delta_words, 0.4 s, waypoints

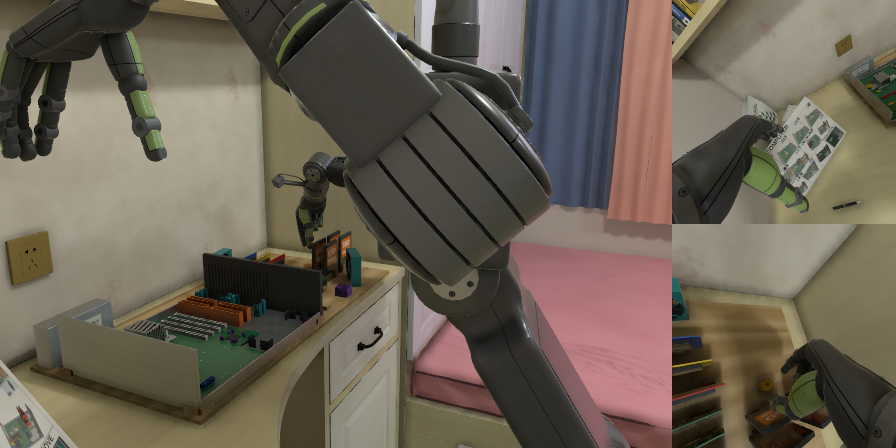R -82 435 1507, 5 99 -16, -31 17 94, 21, tips 15 22 124, 15 72 125, 6 43 74, -10 40 66, -21 39 60. L -207 57 500, 0 100 2, 96 0 -27, 96, tips 15 12 123, 21 -106 124, 4 -106 125, -13 -107 122, -28 -104 102. Base. Camera 531, 0 25 97, 100 1 0

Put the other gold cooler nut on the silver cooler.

R left 1 down 65 near 1 tipnear 1t500500500i500499499m500500500r500500500l500500500 B500500500
